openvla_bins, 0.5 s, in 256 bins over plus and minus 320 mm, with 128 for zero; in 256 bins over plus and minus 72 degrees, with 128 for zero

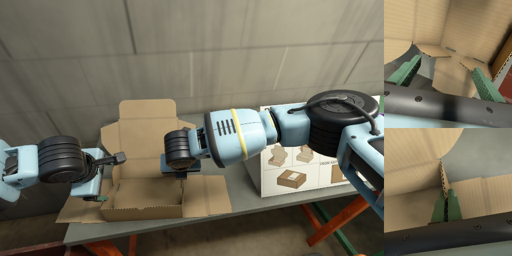R -35 145 587, -3 46 89, 100 -4 6, 3. L -256 154 517, -3 45 89, 9 89 -45, 94. Base. Head -10 40. Camera 552, 0 -77 -64

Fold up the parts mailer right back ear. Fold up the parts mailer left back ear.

128 131 128 132 128 128 0 128 128 128 128 128 128 220 128 128 128 128 128
